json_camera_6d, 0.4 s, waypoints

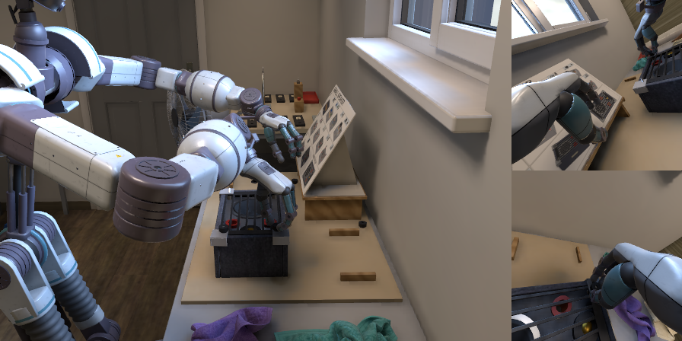R 54 128 1243, 6 94 34, 80 16 -57, 18, tips 21 39 152, 34 77 155, 9 77 154. L 108 -53 1642, 34 94 -1, -56 21 80, 58, tips 22 -18 153, 34 -97 155, 9 -97 155. Base. Camera 1588, -3 -93 -37
{"right": {"position": [0.054, 0.128, 1.243], "rotation": [0.591, -0.312, 0.744, 0.804, 0.156, -0.574], "gripper": 0.018, "thumb": [0.021, 0.039, 0.152], "index": [0.034, 0.077, 0.155], "middle": [0.009, 0.077, 0.154]}, "left": {"position": [0.108, -0.053, 1.642], "rotation": [-0.759, 0.266, -0.594, -0.558, 0.206, 0.804], "gripper": 0.058, "thumb": [0.022, -0.018, 0.153], "index": [0.034, -0.097, 0.155], "middle": [0.009, -0.097, 0.155]}, "base": [0.000, 0.000, 0.000]}

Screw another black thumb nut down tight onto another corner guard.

{"right": {"position": [0.053, 0.120, 1.238], "rotation": [-0.061, -0.362, 0.930, 0.996, -0.077, 0.036], "gripper": 0.026, "thumb": [0.021, 0.036, 0.152], "index": [0.034, 0.082, 0.155], "middle": [0.009, 0.082, 0.153]}, "left": {"position": [0.107, -0.053, 1.642], "rotation": [-0.759, 0.266, -0.594, -0.558, 0.206, 0.804], "gripper": 0.058, "thumb": [0.021, -0.018, 0.153], "index": [0.034, -0.097, 0.155], "middle": [0.009, -0.097, 0.155]}, "base": [0.000, 0.000, 0.000]}
